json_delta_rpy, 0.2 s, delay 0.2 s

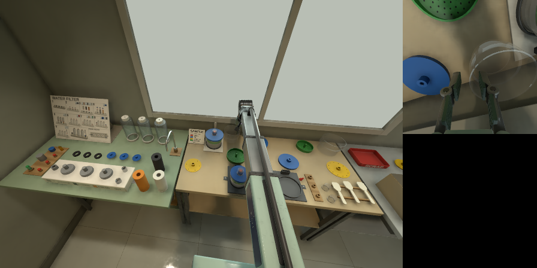R 862 24 83, 10 -3 -99, 34 94 0, 32. Base. Camera 38 181 801, 73 9 -67, 13 -99 0

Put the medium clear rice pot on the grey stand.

{"arm": {"position": {"x": 0.1, "y": 0.0, "z": -0.3}, "grip": 0.00}}
